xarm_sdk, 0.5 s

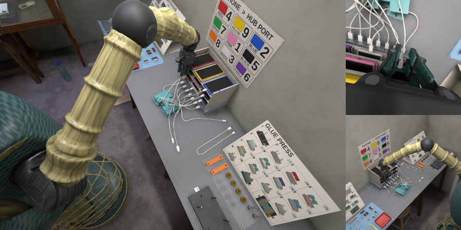R 877 -172 149, -4 2 -100, 46 89 0, 21. Base. Camera 191 -501 943, 44 21 -87, 59 -80 10
arm.set_servo_cartesian([876.7, -171.8, 149.3, -179.8, -2.7, 152.8])
arm.set_gripper_position(160)
base.move(0.0, 0.0, 0.0)

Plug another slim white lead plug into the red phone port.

arm.set_servo_cartesian([837.2, -180.9, 189.2, -179.9, -2.7, 151.3])
